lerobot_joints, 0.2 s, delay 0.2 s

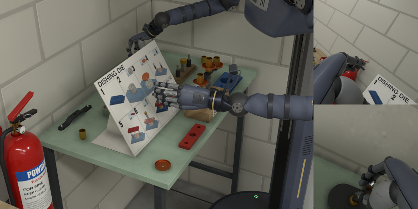R joints -17 44 5 97 15 -49 66, 442 -509 111, 19 11 -97, 67 -74 4, 11, tips 15 34 123, 24 58 124, 6 63 124, -10 43 56, -22 42 51. L joints -9 41 -23 113 19 7 83, 476 133 303, 36 -91 -18, -90 -29 -32, 96, tips 15 12 123, 21 -106 124, 4 -106 125, -13 -107 122, -28 -104 102. Torso joints 945. Base. Camera 865 1328 989, -23 -83 -51, -96 28 -2
{"right_j1.pos": -17.2, "right_j2.pos": 43.9, "right_j3.pos": 5.4, "right_j4.pos": 97.0, "right_j5.pos": 15.0, "right_j6.pos": -49.3, "right_j7.pos": 66.0, "right_grip.pos": 12, "right_thumb_x.pos": 15.5, "right_thumb_y.pos": 34.5, "right_thumb_z.pos": 123.4, "right_index_x.pos": 23.7, "right_index_y.pos": 58.1, "right_index_z.pos": 124.1, "right_middle_x.pos": 5.8, "right_middle_y.pos": 63.2, "right_middle_z.pos": 124.3, "right_ring_x.pos": -10.1, "right_ring_y.pos": 43.2, "right_ring_z.pos": 55.8, "right_little_x.pos": -22.0, "right_little_y.pos": 42.0, "right_little_z.pos": 51.0, "left_j1.pos": -9.2, "left_j2.pos": 41.4, "left_j3.pos": -22.8, "left_j4.pos": 113.1, "left_j5.pos": 18.9, "left_j6.pos": 7.1, "left_j7.pos": 82.5, "left_grip.pos": 100, "left_thumb_x.pos": 15.0, "left_thumb_y.pos": 12.0, "left_thumb_z.pos": 123.1, "left_index_x.pos": 21.1, "left_index_y.pos": -105.6, "left_index_z.pos": 124.2, "left_middle_x.pos": 4.0, "left_middle_y.pos": -106.2, "left_middle_z.pos": 125.3, "left_ring_x.pos": -12.6, "left_ring_y.pos": -106.9, "left_ring_z.pos": 121.5, "left_little_x.pos": -28.1, "left_little_y.pos": -104.4, "left_little_z.pos": 102.2, "t1.pos": 944.7, "forward.pos": 0.0, "left.pos": 0.0, "turn_left.pos": 0.0}

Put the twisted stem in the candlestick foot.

{"right_j1.pos": -16.8, "right_j2.pos": 43.2, "right_j3.pos": 4.8, "right_j4.pos": 95.7, "right_j5.pos": 14.4, "right_j6.pos": -48.1, "right_j7.pos": 65.8, "right_grip.pos": 0, "right_thumb_x.pos": 15.2, "right_thumb_y.pos": 52.4, "right_thumb_z.pos": 116.5, "right_index_x.pos": 22.9, "right_index_y.pos": 54.4, "right_index_z.pos": 122.9, "right_middle_x.pos": 5.4, "right_middle_y.pos": 49.6, "right_middle_z.pos": 117.7, "right_ring_x.pos": -10.4, "right_ring_y.pos": 42.6, "right_ring_z.pos": 56.0, "right_little_x.pos": -21.6, "right_little_y.pos": 42.0, "right_little_z.pos": 51.2, "left_j1.pos": -9.2, "left_j2.pos": 41.4, "left_j3.pos": -22.8, "left_j4.pos": 113.1, "left_j5.pos": 18.9, "left_j6.pos": 7.1, "left_j7.pos": 82.5, "left_grip.pos": 100, "left_thumb_x.pos": 15.0, "left_thumb_y.pos": 12.0, "left_thumb_z.pos": 123.1, "left_index_x.pos": 21.1, "left_index_y.pos": -105.6, "left_index_z.pos": 124.2, "left_middle_x.pos": 4.0, "left_middle_y.pos": -106.2, "left_middle_z.pos": 125.3, "left_ring_x.pos": -12.6, "left_ring_y.pos": -106.9, "left_ring_z.pos": 121.5, "left_little_x.pos": -28.1, "left_little_y.pos": -104.4, "left_little_z.pos": 102.2, "t1.pos": 944.8, "forward.pos": 0.0, "left.pos": 0.0, "turn_left.pos": 0.0}
